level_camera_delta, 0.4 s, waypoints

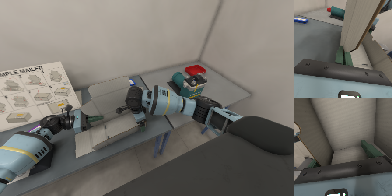R -48 528 311, 3 100 1, -42 0 91, 109. L -257 488 315, 88 27 38, 40 0 -92, 3. Base. Camera 1333, 0 73 69, 100 0 0

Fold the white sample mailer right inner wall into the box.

R523497475474502485451 L492500499500501501497 B500500500
